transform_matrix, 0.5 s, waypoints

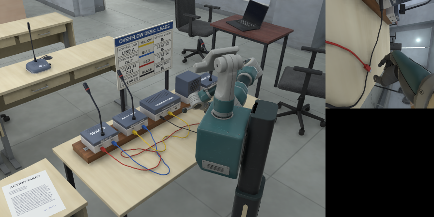R 179 -543 59, -62 -8 -78, 13 -99 1, 18, tips 15 24 124, 15 70 125, 6 43 74, -10 40 66, -21 39 60. Base. Camera -131 993 1128, 32 -77 -55, -92 -39 0
matrix: 0.778 0.126 -0.615 0.179 0.094 -0.992 -0.084 -0.543 -0.621 0.008 -0.784 0.059; gripper: 0.018; thumb: 0.015 0.024 0.124; index: 0.015 0.070 0.125; middle: 0.006 0.043 0.074; ring: -0.010 0.040 0.066; little: -0.021 0.039 0.060
base: 0.000 0.000 0.000

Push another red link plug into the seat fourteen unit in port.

matrix: 0.777 0.168 -0.607 0.192 0.129 -0.986 -0.108 -0.546 -0.617 0.006 -0.787 0.016; gripper: 0.008; thumb: 0.015 0.030 0.124; index: 0.015 0.063 0.125; middle: 0.006 0.044 0.074
